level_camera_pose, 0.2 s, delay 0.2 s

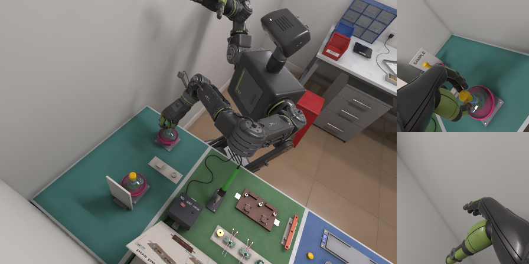R 79 288 730, -40 -5 -91, -82 -43 38, 96, tips 15 -12 123, 21 106 124, 4 106 125, -13 107 122, -28 104 102. L 15 730 581, 0 100 1, 82 -1 58, 29, tips 15 -25 124, 24 -69 125, 6 -69 125, -10 -40 66, -22 -39 60. Base. Camera 856, 15 79 60, 98 -19 0
R520572432460495409418457538096t500500500i500500500m500500500r500500500l500500500 L504682395500600501582499558029t500500500i500500500m500500500r500500500l500500500 B500500500

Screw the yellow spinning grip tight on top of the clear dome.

R520572433460495408418456538096 L504683395501600500562500579020t500496500i500504500m500505500r500500501l501500500
